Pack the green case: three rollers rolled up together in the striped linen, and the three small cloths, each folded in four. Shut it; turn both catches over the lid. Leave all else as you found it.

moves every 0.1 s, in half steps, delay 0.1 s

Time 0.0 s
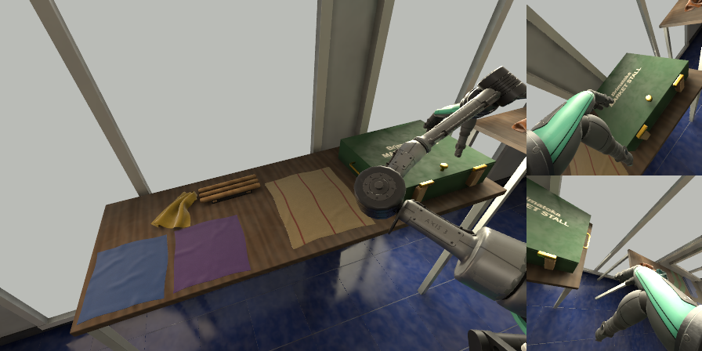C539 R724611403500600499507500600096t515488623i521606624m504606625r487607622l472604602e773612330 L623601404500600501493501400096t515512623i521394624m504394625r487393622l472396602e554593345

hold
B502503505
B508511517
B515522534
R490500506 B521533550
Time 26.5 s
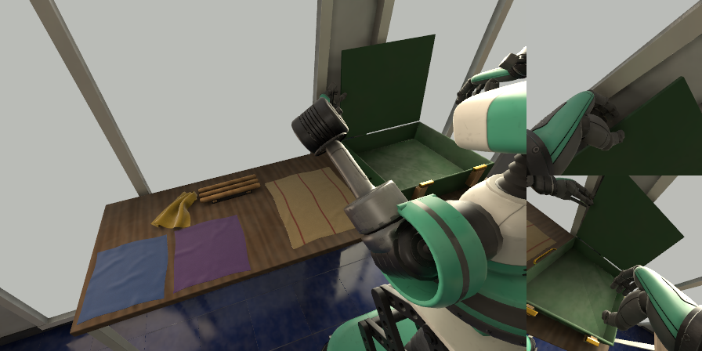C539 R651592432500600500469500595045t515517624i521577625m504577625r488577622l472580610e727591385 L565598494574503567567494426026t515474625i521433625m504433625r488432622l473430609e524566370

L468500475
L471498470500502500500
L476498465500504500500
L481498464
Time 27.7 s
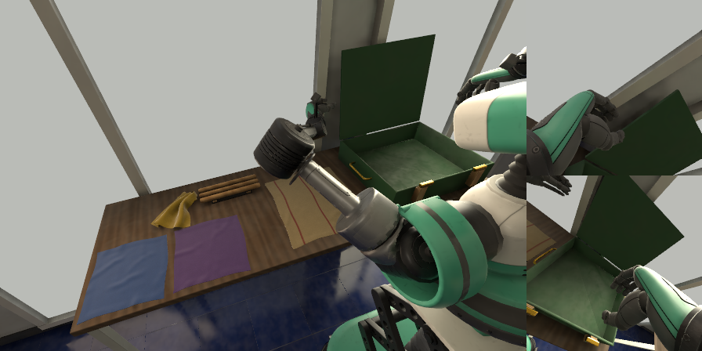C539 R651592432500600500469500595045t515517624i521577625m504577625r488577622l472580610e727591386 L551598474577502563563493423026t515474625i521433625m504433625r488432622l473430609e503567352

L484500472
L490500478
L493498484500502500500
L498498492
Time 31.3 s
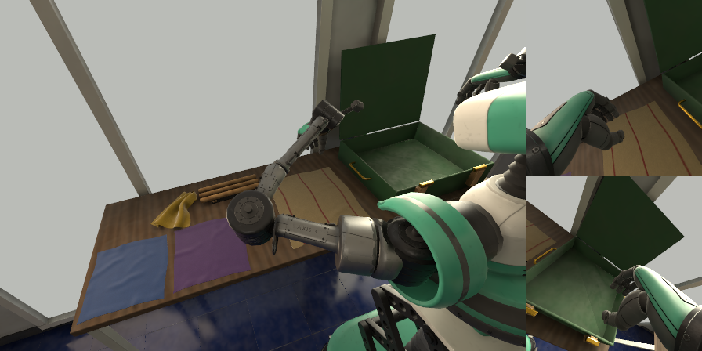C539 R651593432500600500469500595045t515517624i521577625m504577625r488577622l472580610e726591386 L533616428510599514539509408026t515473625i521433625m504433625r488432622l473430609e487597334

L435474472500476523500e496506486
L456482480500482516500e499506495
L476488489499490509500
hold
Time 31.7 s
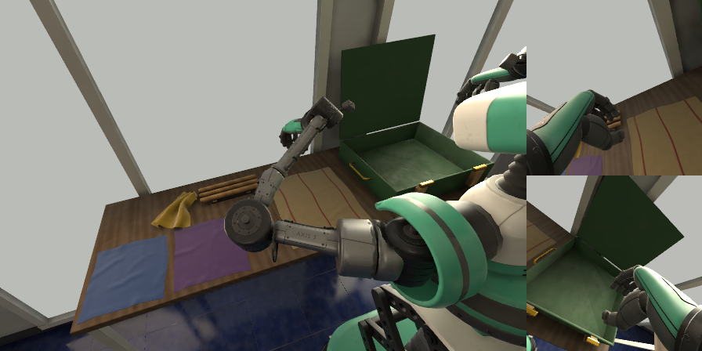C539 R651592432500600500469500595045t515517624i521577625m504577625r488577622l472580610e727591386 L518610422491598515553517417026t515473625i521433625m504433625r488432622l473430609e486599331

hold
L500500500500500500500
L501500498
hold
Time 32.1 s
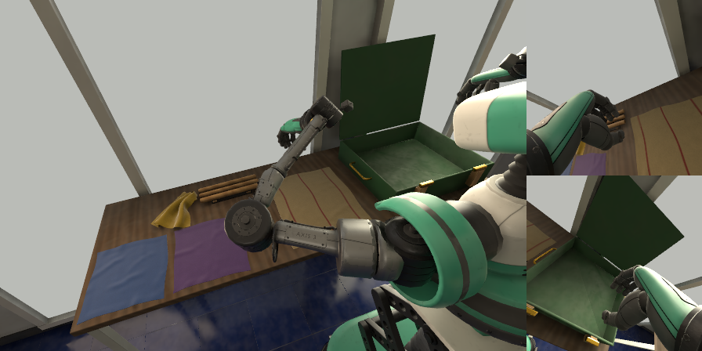C539 R651592432500600500469500595045t515517624i521577625m504577625r488577622l472580610e727591386 L517610422490598515554517418026t515473625i521433625m504433625r488432622l473430609e486599331

B499503500
B498510500
B496521500
B494532499
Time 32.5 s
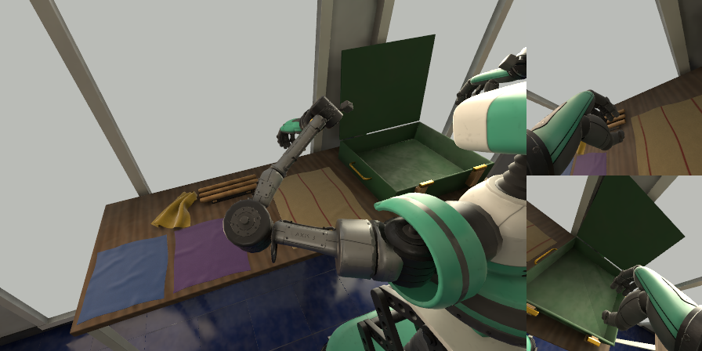C539 R649593430500600500469500595045t515517624i521577625m504577625r488577622l472580610e723591384 L515610420490598514554517418026t515473625i521433625m504433625r488432622l473430609e483599329

B491541499
B490547499
B489552500
B489553499
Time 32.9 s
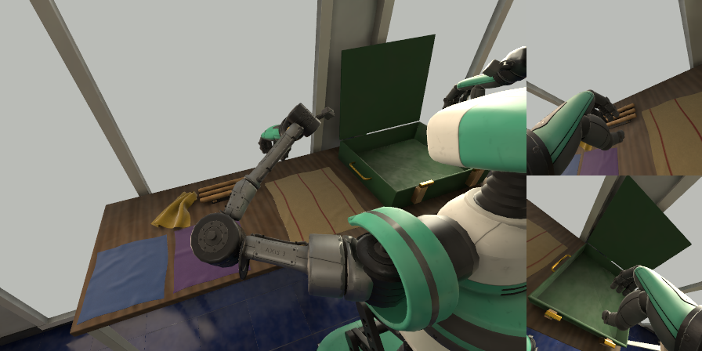C539 R632592420500600500469500595045t515517624i521577625m504577625r488577622l472580610e707591374 L498610411490598515554517417026t515473625i521433625m504433625r488432622l473430609e467599320

B489552499
B490549499
B491544500
B492536500
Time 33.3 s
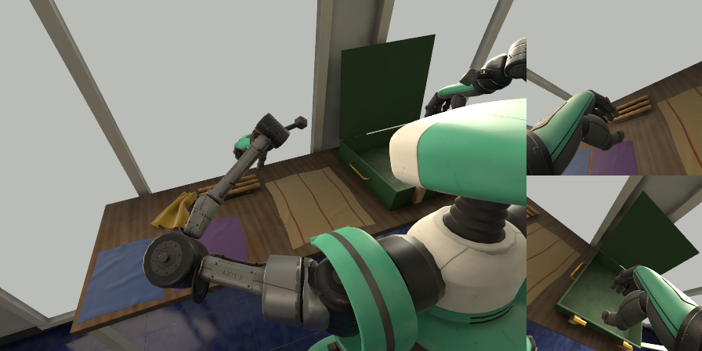C539 R614592410501600500469500595045t515517624i521577625m504577625r488577622l472580610e690591364 L480610401491598515554517417026t515473625i521433625m504433625r488432622l473430609e450599310

B494526500
B497515500
L507498504
hold
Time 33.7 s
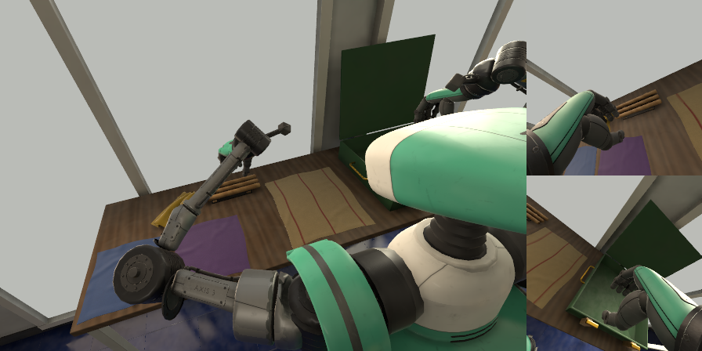C539 R607592406501600500469500595045t515517624i521577625m504577625r488577622l472580610e683591360 L474610397491598515554517417026t515473625i521433625m504433625r488432622l473430609e443599307

hold
hold
hold
hold
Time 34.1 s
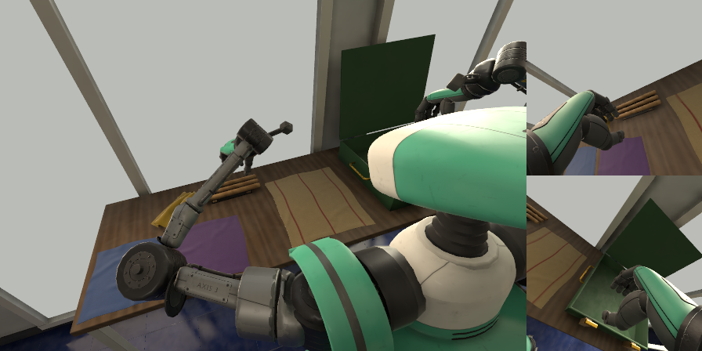C539 R608592407500600500469500595045t515517624i521577625m504577625r488577622l472580610e684591360 L474610397491598515554517417026t515473625i521433625m504433625r488432622l473430609e443599307

hold
hold
hold
hold
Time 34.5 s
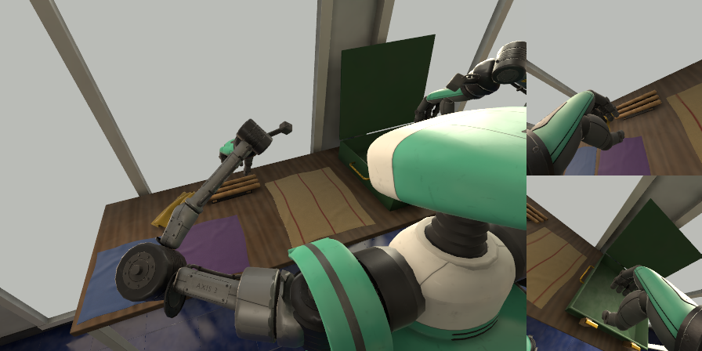C539 R608593407500600500469500595045t515517624i521577625m504577625r488577622l472580610e684591360 L474610397490598515554517417026t515473625i521433625m504433625r488432622l473430609e443599307

L491512508502502501500t500503499i500498500m500498500r500497500l500497500
L481526521505506503500
L467544537509510505500t500502500r500498500
L460554546513514505500
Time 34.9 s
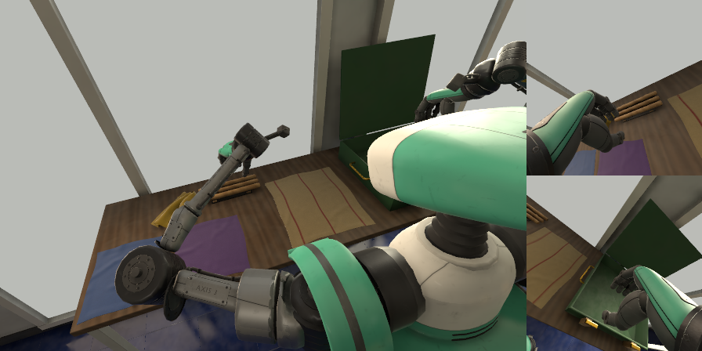C539 R608592407500600500469500595045t515517624i521577625m504577625r488577622l472580610e684591360 L472613400490598517551520416030t515476624i521431625m504431625r488430622l473428609e443600306

L455562550515514506500
L455564550515514506500
L455564550514514508500
L457564551514514508500
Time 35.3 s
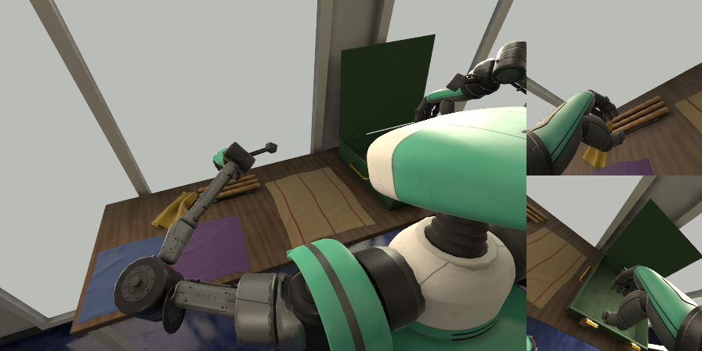C539 R608592407500600500469500595045t515517624i521577625m504577625r488577622l472580610e684591360 L462627412487595528541530414030t515476624i521431625m504431625r488430622l473427609e442606301

L460568551513512505500
L464572546511512504500
L469578542510510503500
L474578541510508503500e505522515
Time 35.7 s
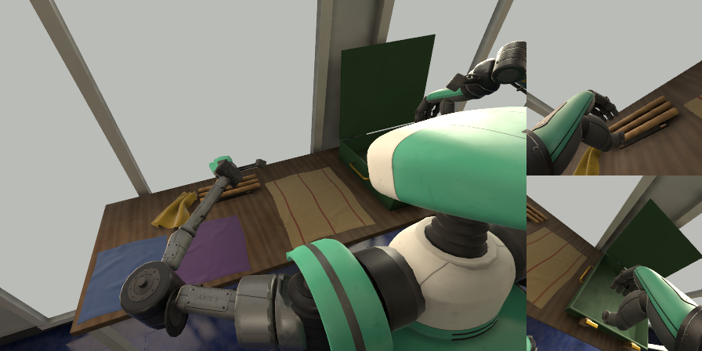C539 R608592407500600500469500595045t515517624i521577625m504577625r488577622l472580610e684591360 L455641422487593535532538413030t515476624i521431625m504431625r488430622l473427609e443611302

L479574536508506502500
L484564532506504501500
L487552523504502500500
L491536516503502502500
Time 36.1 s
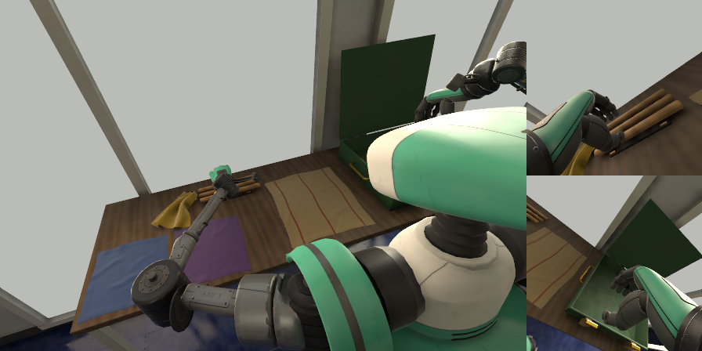C539 R608592407500600500469500595045t515517624i521577625m504577625r488577622l472580610e684591360 L451653429487591539529541414030t515476624i521431625m504431625r488430622l473427609e444614305

L495518509
hold
hold
hold
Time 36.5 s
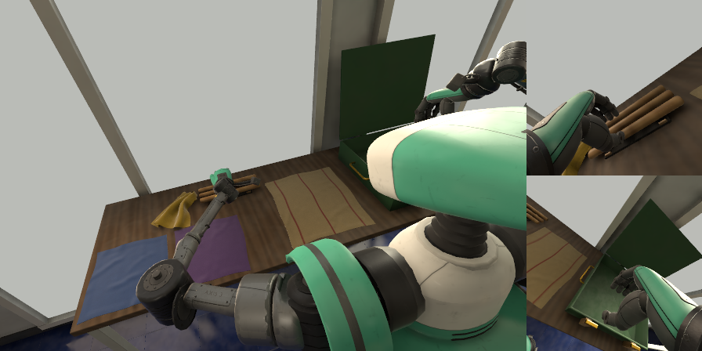C539 R608592407500600500469500595045t515517624i521577625m504577625r488577622l472580610e684591360 L450656430487591540528542414030t515476624i521431625m504431625r488430622l473427609e445616306

L498504499
L498510499498500499500
L499518502497500498500
L501524503497500498500
L501526503497500498500
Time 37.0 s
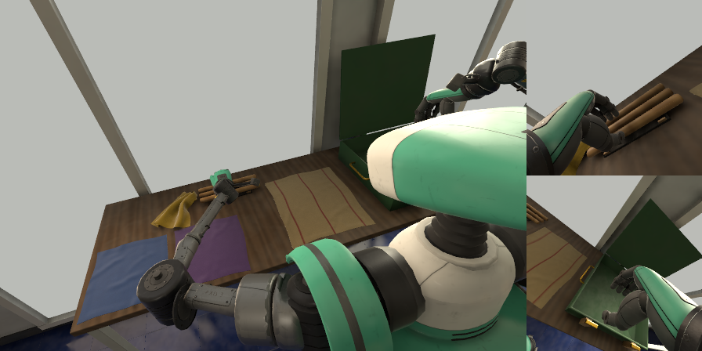C539 R608592407500600500469500595045t515517624i521577625m504577625r488577622l472580610e684591360 L450659430487591539529541413030t515476624i521431625m504431625r488430622l473427609e445617307

L499526502497500498500
L499524502497500498500
L499522502
L499516502498500499500
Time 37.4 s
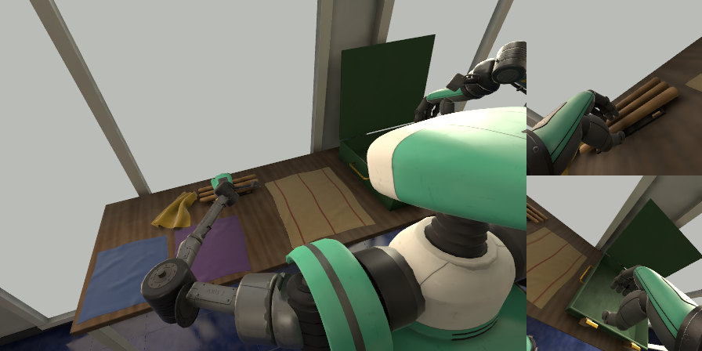C539 R608592407500600500469500595045t515517624i521577625m504577625r488577622l472580610e684591360 L450664431489592537529538412030t515476624i521431625m504431625r488430622l473427609e446619308

L499510502
hold
Lt500501500
hold
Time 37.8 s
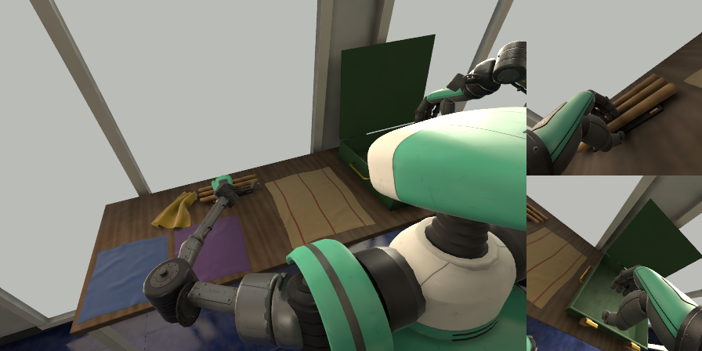C539 R608592407500600500469500595045t515517624i521577625m504577625r488577622l472580610e684591360 L450666431489593536529538412030t515476624i521431625m504431625r488430622l473427609e446619309

hold
hold
Li500504500m500504500r500505500l500505500
hold
Li500504500m500504500r500505500l500505500
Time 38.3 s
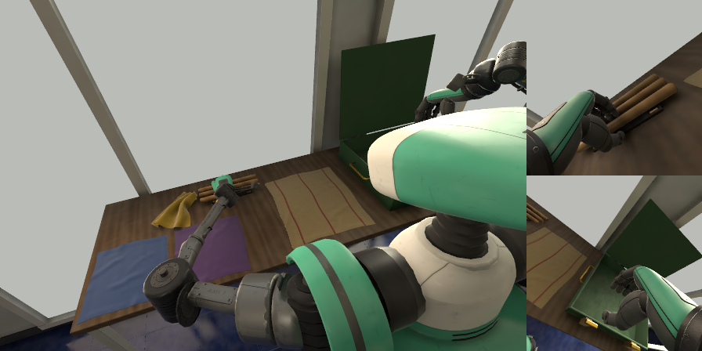C539 R608592407500600500469500595045t515517624i521577625m504577625r488577622l472580610e684591360 L450666431489593536529538412027t515476624i521434625m504434625r488433622l473431609e446619309

Li500504500m500504500r500505500l500505500
Li500504500m500504500r500505500
Li500504500m500504500r500505500l500505500
Li500504500m500505500r500505500l500505500
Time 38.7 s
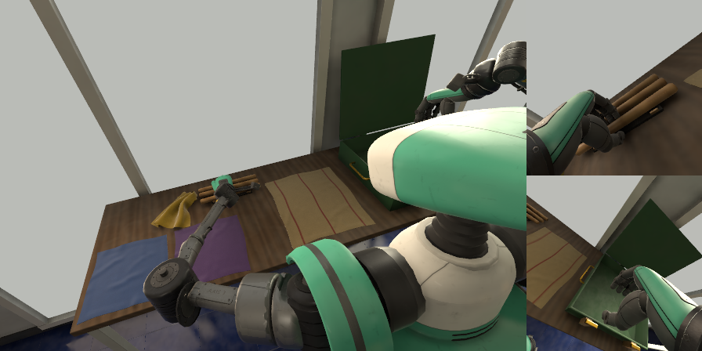C539 R608592407500600500469500595045t515517624i521577625m504577625r488577622l472580610e684591360 L450666431489593536529538412023t515476624i521438625m504438625r488439622l473437609e446619309

Li500504500m500505500r500505500l500505500
Li500504500m500505500r500506500l500505500
Li500505500m500499500r500500499l500505500
Lt500498500i500501500m500501500r500502499
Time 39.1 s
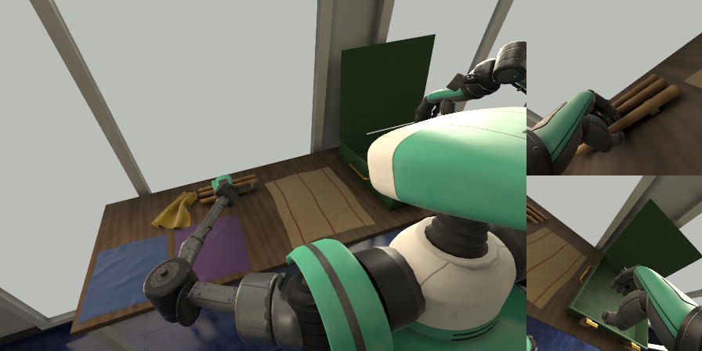C539 R608592407500600500469500595045t515517624i521577625m504577625r488577622l472580610e684591360 L450666431489593536529538412020t515476624i521442626m504442626r487443622l472442609e446619309

Lt501493499i500502499m500502499
Lt501488498i500504498m500504499r500501500
Lt502485496i499507497m500504498r501503499
hold
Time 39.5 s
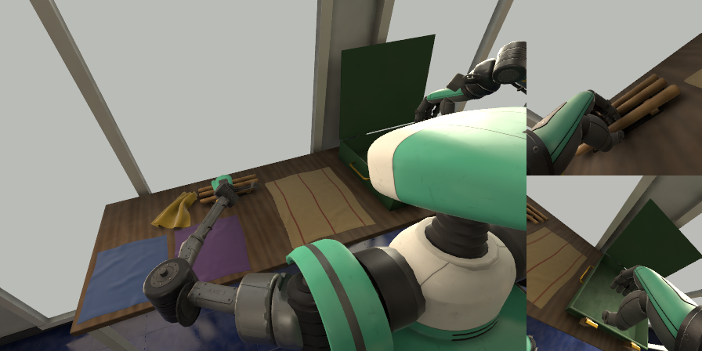C539 R608592407500600500469500595045t515517624i521577625m504577625r488577622l472580610e684591360 L450666431489593536529538412016t515473624i521442625m504442626r487443622l473445609e446619309

Lt501486497i499509498m500506498l500502500
Lr500503499
Li500509497
hold
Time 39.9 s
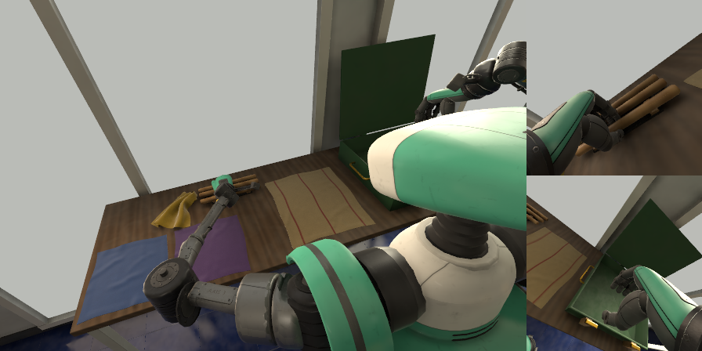C539 R608592407500600500469500595045t515517624i521577625m504577625r488577622l472580610e684591360 L450666431489593536529538412015t515472624i521442626m504442626r488443622l472447609e446619309

hold
L500500500
L500494500
L500484500499500502500
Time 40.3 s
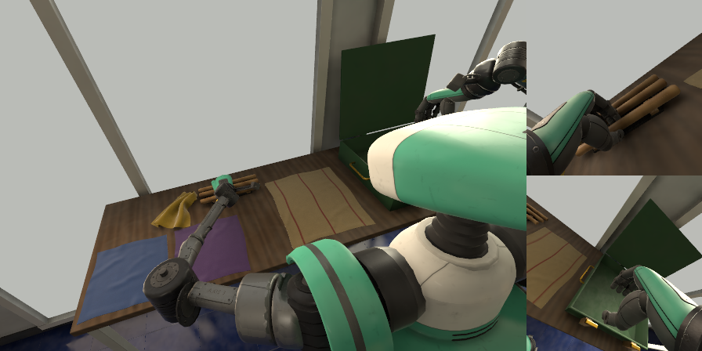C539 R608592407500600500469500595045t515517624i521577625m504577625r488577622l472580610e684591360 L450665431489593536529538412015t515473624i521443625m504443626r487443622l472447609e446619309

L500474500
L501468498
L499468497500498500500
L499472497
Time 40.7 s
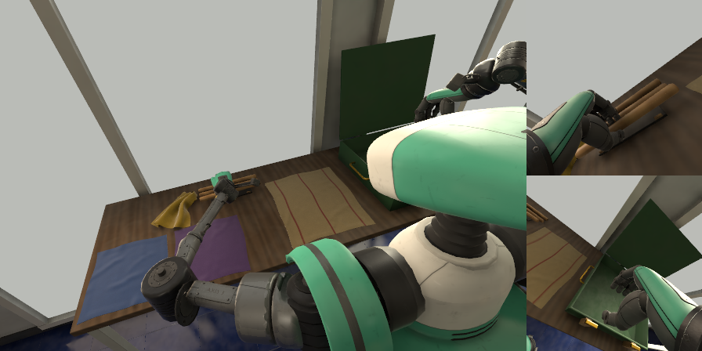C539 R608592407500600500469500595045t515517624i521577625m504577625r488577622l472580610e684591360 L450661431488593536529538412015t515473624i521443625m504443626r488444622l472447609e446618309

L500476500e497484501
L502482501
L500486500
L501494498
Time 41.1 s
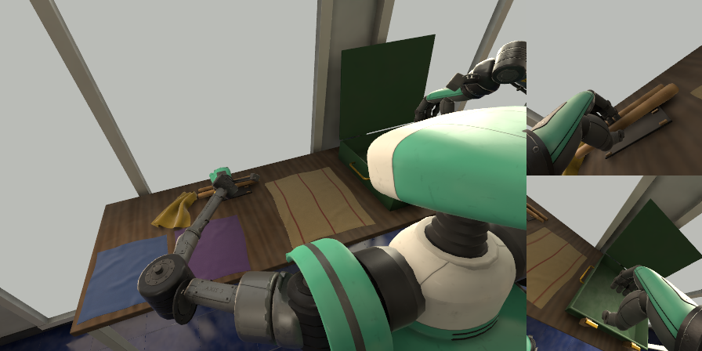C539 R608592407500600500469500595045t515517624i521577625m504577625r488577622l472580610e684590360 L450656431488593535529537412015t515473624i521443625m504443626r488444622l472447609e445615309

hold
hold
hold
L518494501498502499500
L540490502496502500500
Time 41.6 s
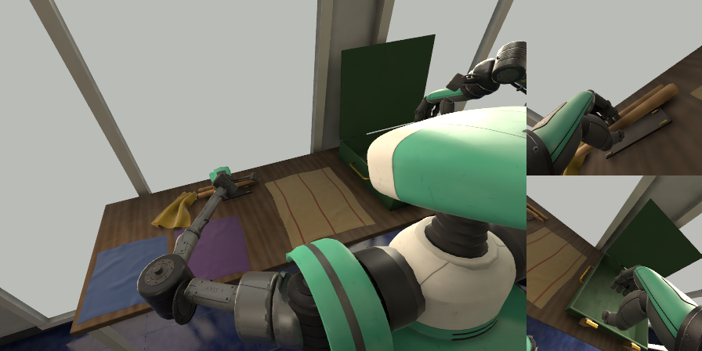C539 R608592407500600500469500595045t515517624i521577625m504577625r488577622l472580610e684590360 L450656431488593535529537412015t515473624i521443625m504443626r488444622l472447609e445615308

L568482507494502499500
L583480508492502498500
L592480509490502497500
L595486506489502496500
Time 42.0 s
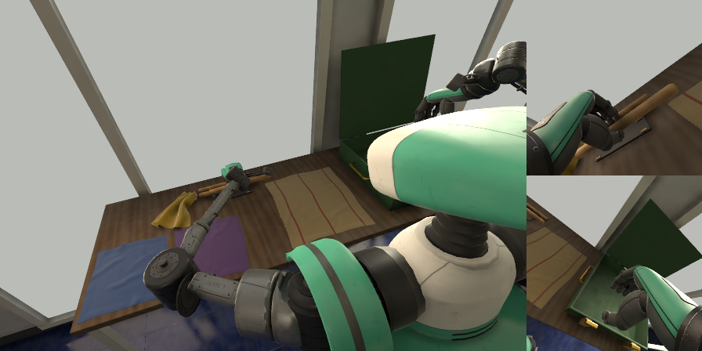C539 R608592407500600500469500595045t515517624i521577625m504577625r488577622l472580610e684590360 L464653432490594531528533410015t515473624i521443625m504443626r488444622l472447609e446615313

L596494505489502496500e519500548
L596500505490502497500e521500551
L595502506490502497500
L596502505489502496500t500485496i500507497r500501500
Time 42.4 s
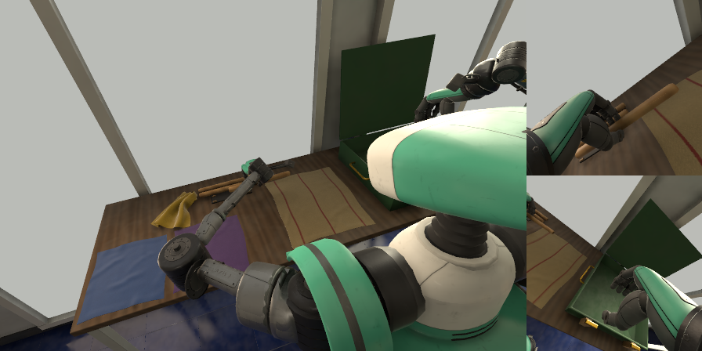C539 R608593407501600500469500595045t515517624i521577625m504577625r488577622l472580610e683591361 L486652433493597524528525407015t515473624i521443625m504443626r488444622l472447609e452616325

L596502505489502496500
L596504505488502498500
L596504505489500498500e545500558
L595504506490500497500
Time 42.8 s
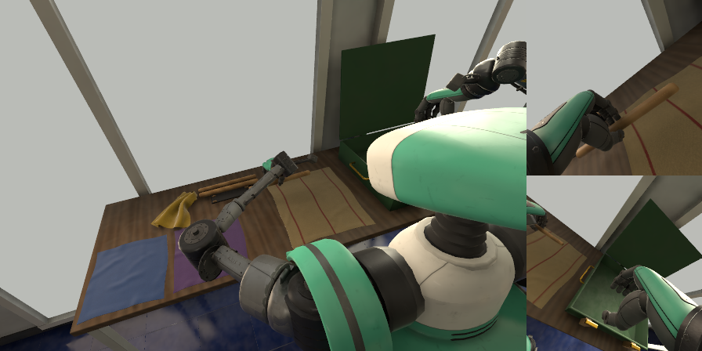C539 R608592407501600500469500595045t515517624i521577625m504577625r488577622l472580610e683591361 L503653433495598516527517405015t515473624i522443625m504443626r487444622l472447609e457618333

L594510505490500497500
L589522505489502496500
L575534506492502498500
L559542506494500499500
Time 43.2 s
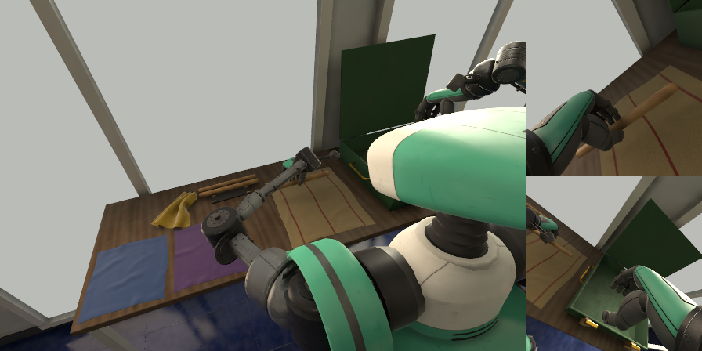C539 R608593407500600500469500595045t515517624i521577625m504577625r488577622l472580610e684591360 L523657434497600509527509404015t515473624i522443625m504443626r487444622l472447609e470620346

L539540504497500498500
L526530503497500498500e518506513
L512516502
L504504500
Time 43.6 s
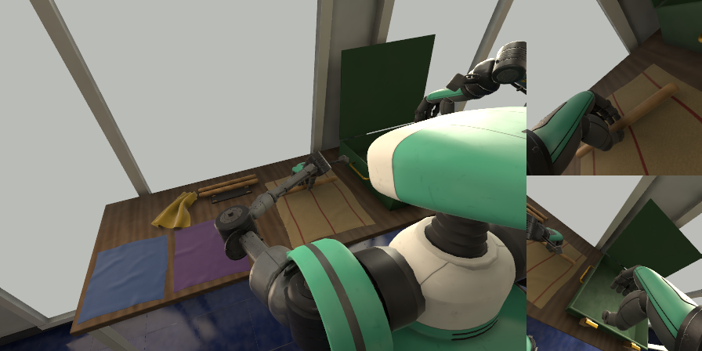C539 R608593407500600500469500595045t515517624i521577625m504577625r488577622l472580610e684591360 L529664435498600506528507404015t515473624i522443625m504443626r487444622l472447609e474622348

hold
hold
hold
L500506500
L502514501
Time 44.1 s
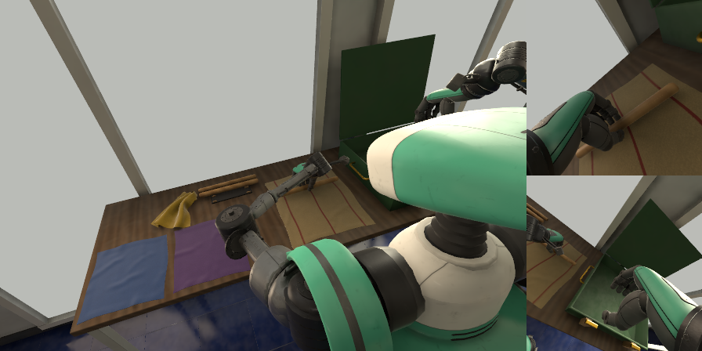C539 R608592407500600500469500595045t515517624i521577625m504577625r488577622l472580610e683591360 L529664435498600506528507404015t515473624i522443625m504443626r487444622l472447609e475622348

L502520501t499485496i499507498
L502520501
L502516501
L502512501
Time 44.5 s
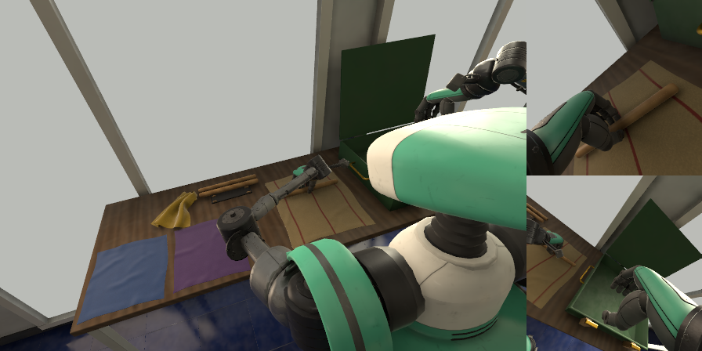C539 R608592407500600500469500595045t515517624i521577625m504577625r488577622l472580610e683591360 L529668436498600507528507404015t515473624i521442625m504443626r487444622l472447609e475623348

L501512498
hold
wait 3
Lt499491498i500505498m501504498
L499512497t500498500i500501500m500501500r500501500
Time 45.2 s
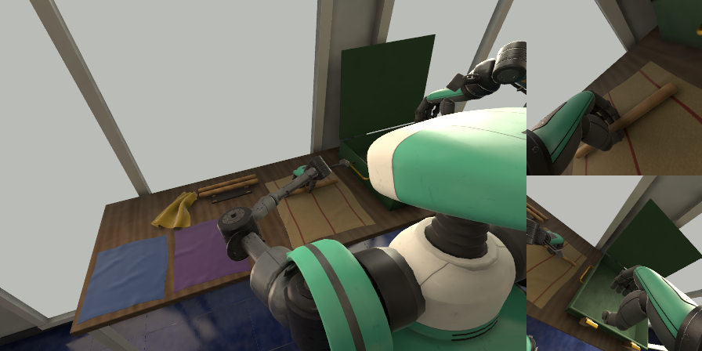C539 R608592407500600500469500595045t515517624i521577625m504577625r488577622l472580610e684591360 L529668436498600507527507404015t515472624i521442625m504443626r487443622l472447609e475624348

Lt500501500i500499500m500499500r500499500l500499500
Lt500501500i500499500m500499500r500498500l500498500
Lt500503500i500498500m500498500r500498500l500497500
Lt500504500m500498499r500498500l500497500
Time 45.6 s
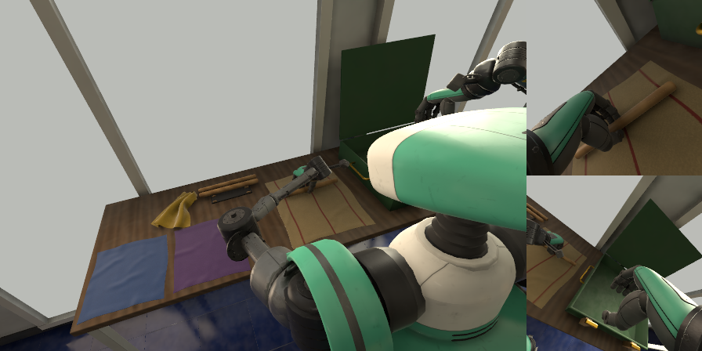C539 R608592407500600500469500595045t515517624i521577625m504577625r488577622l472580610e684591360 L530668436498600507527507404017t514472624i521439626m504440626r487441622l472445609e475624348

Lt500509500i500491499m500491499r500491499l499491500
Lt501511501i500489499m500488499r500489499l500490500
Lt501512501i500492499m500492500l500487500
Lt501512502i500498500l500490500
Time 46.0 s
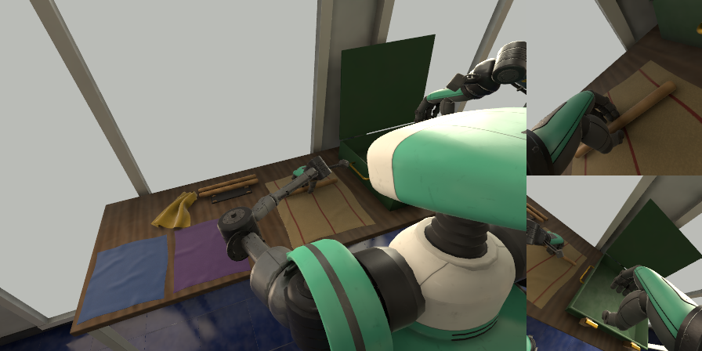C539 R608592407500600500469500595045t515517624i521577625m504577625r488577622l472580610e683591360 L529668436498600507528507404030t515475623i521429625m504429625r487431621l472434609e475624348

Lt501512502l500494500
Lt501511502m500501500
Lt501511501
Lt501510501
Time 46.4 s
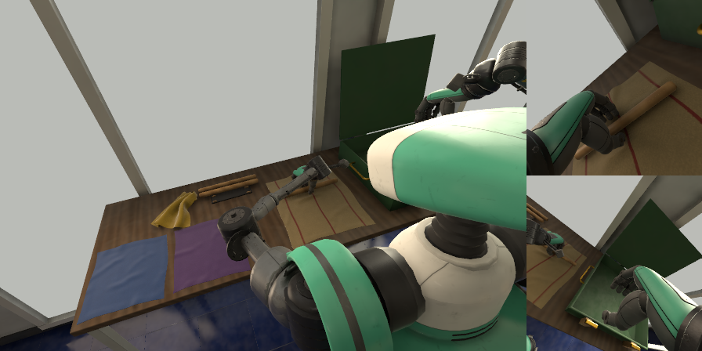C539 R608592407500600500469500595045t515517624i521577625m504577625r488577622l472580610e683591360 L529668436498600507528507404034t515479624i521430625m504430625r487430621l472428609e475624348

hold
hold
L502492497t500500501
L499470497502500501500t500497500i500501500m500501500r500505500l500504500
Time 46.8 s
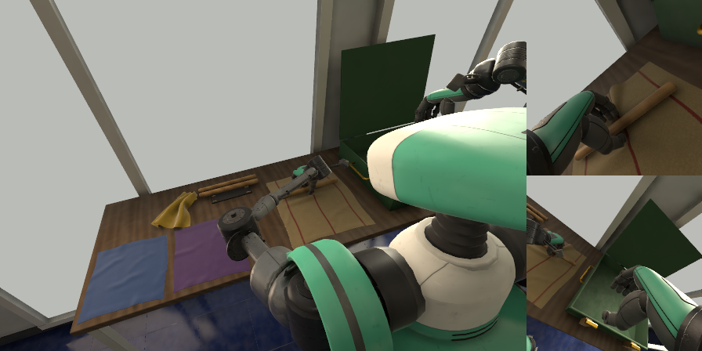C539 R608592407500600500469500595045t515517624i521577625m504577625r488577622l472580610e684591360 L529668435498600506528506404036t515482624i521430625m504430625r487430621l472428609e475624348

L491438499504500500500t500489498i500504499m500502499l500505500
L475422499506500501500t501484497i500507499m500504499r500505500l500505500e480464495
L448436498507498504500t500500501i500499501m500499501r500496500l500496500
L422462499507498504500t500505502i500496501m500498501
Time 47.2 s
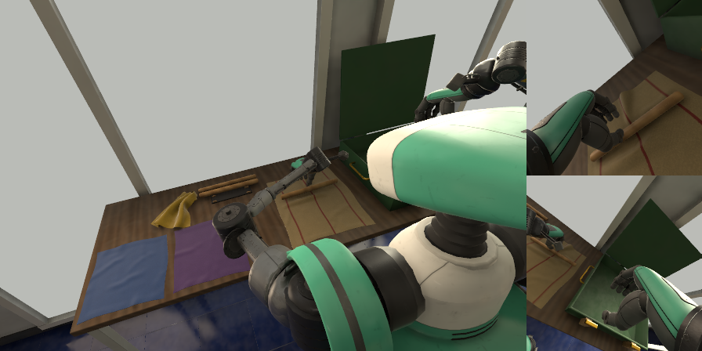C539 R608592407500600500469500595045t515517624i521577625m504577625r488577622l472580610e684590360 L525655436497599510528510405021t516470623i521434625m504433625r487434622l472432609e471618347

L406486499506498501500
L401492501508500502500
L401494501508498502500
L402494499508498502500e454492451
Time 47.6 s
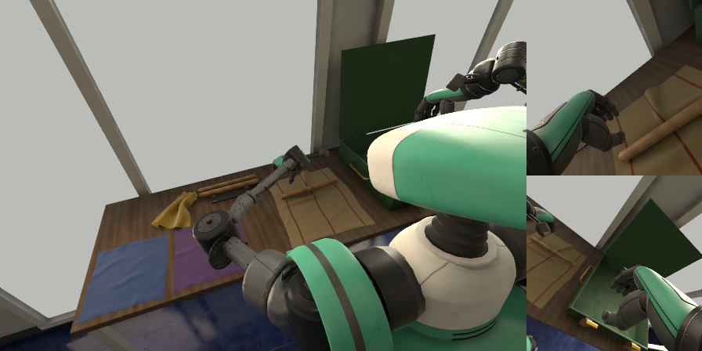C539 R608592407500600500469500595045t515517624i521577625m504577625r488577622l472580610e684590360 L505653436495599515528516405031t515476625i521430625m504430625r487429622l472427609e461618338

L403494500508498502500e458488453
L402494499508498502500
L403494500508498502500
L402494499508498502500
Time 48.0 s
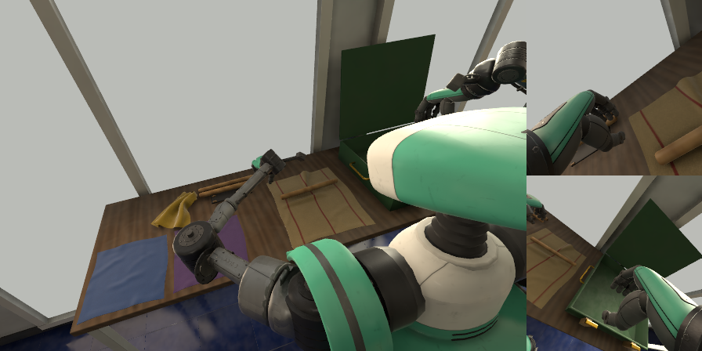C539 R608592407500600500469500595045t515517624i521577625m504577625r488577622l472580610e684591360 L486651436494598520529521407031t515476625i521430625m504430625r487429622l472427609e454616328

L402496499508498502500
L402498499510498503500
L403508500510500503500e481494461
L406516499510500503500e483496465
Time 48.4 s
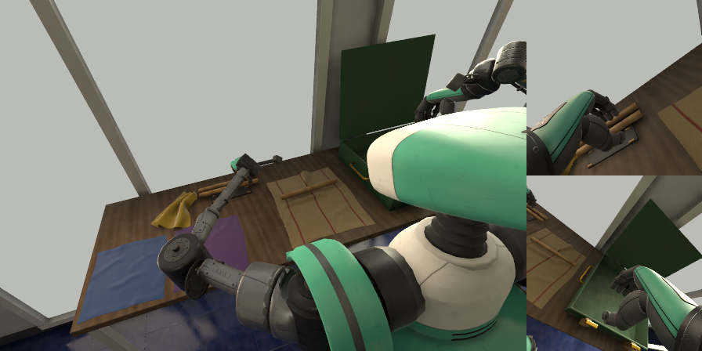C539 R608592407500600500469500595045t515517624i521577625m504577625r488577622l472580610e684591360 L466651436492596526530527409031t515476625i521430625m504430625r487429622l472427609e449615320

L415520500510500503500e488500472
L428524500508500502500e494506478
L446520501506500501500e496504486
L461516500505500503500
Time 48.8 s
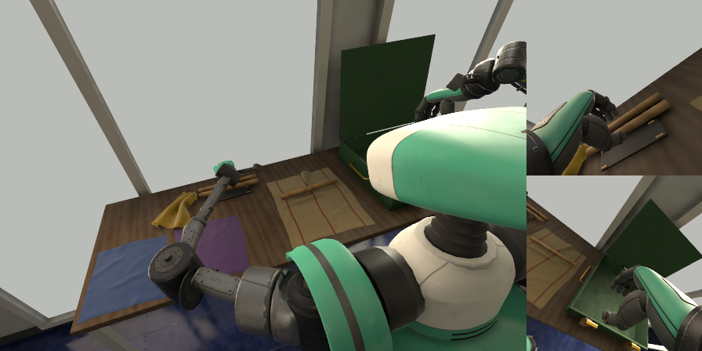C539 R608592407500600500469500595045t515517624i521577625m504577625r488577622l472580610e684591360 L452655437490595531529532410031t515476625i521430625m504430625r487429622l472427609e448615316

L479508500
hold
hold
hold
L501514503497498498500
